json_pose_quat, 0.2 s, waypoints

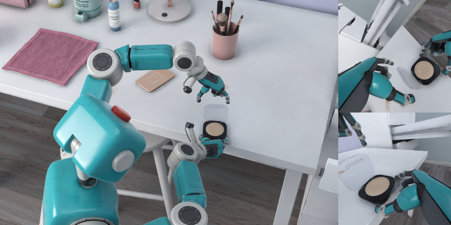R 433 214 7, 25 83 -50, 96 -29 0, 42, tips 11 -5 81, 10 66 81, 4 29 46, -6 27 41, -14 26 38. L 441 276 88, 0 -1 -100, -96 28 -1, 47, tips 10 7 80, 10 -70 80, 4 -29 49, -6 -26 43, -14 -26 39. Camera 144 -681 1072, 13 68 -72, 98 -19 -1
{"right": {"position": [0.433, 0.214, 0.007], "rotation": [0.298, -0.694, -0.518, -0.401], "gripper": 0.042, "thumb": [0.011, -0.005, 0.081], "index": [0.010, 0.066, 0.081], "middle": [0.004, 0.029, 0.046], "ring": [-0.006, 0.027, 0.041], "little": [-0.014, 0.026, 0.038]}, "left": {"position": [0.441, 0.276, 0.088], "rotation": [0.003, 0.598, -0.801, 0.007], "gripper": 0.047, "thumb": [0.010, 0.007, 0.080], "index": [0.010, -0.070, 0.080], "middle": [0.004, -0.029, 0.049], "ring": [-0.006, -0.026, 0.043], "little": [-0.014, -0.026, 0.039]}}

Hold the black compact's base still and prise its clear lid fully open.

{"right": {"gripper": 0.027, "thumb": [0.012, 0.016, 0.081], "index": [0.011, 0.047, 0.081], "middle": [0.004, 0.029, 0.045], "ring": [-0.006, 0.026, 0.040], "little": [-0.013, 0.026, 0.036]}, "left": {"position": [0.431, 0.265, 0.077], "rotation": [-0.005, 0.598, -0.801, -0.004], "little": [-0.014, -0.026, 0.038]}}
